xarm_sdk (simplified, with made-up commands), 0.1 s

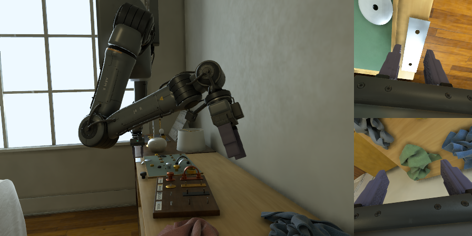R 284 -480 299, 21 -39 -90, 42 86 -27, 94. L -20 701 31, 0 0 -100, -100 -8 0, 42. Base. Camera 87 -1114 448, 9 99 -9, 100 -9 -3
right.set_servo_cartesian([284.4, -479.9, 298.8, -163.0, 20.2, 159.8])
right.set_gripper_position(850)
left.set_servo_cartesian([-20.1, 701.2, 30.7, -179.8, 0.0, -85.4])
left.set_gripper_position(382)
base.move(0.0, 0.0, 0.0)

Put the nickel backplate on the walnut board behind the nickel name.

right.set_servo_cartesian([284.4, -480.0, 298.9, -163.1, 20.2, 159.9])
left.set_servo_cartesian([-20.1, 700.9, 18.2, -179.8, 0.1, -85.4])
